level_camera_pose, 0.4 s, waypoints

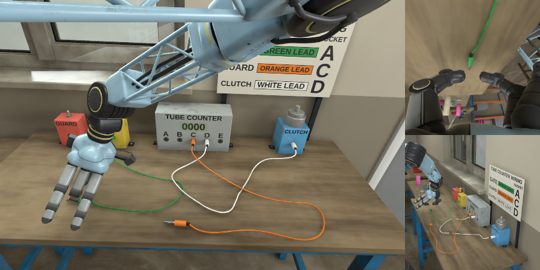R -312 485 466, -42 90 -12, 8 -9 -99, 28, tips 0 -27 158, 30 125 157, 0 25 160, -30 125 157. Base. Camera 1342, 2 54 84, 100 -4 0
R422621367458590488508491401028t500500500i500500500m500500500r500500500 B500500500

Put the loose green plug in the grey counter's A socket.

R422634366458590490503491400028
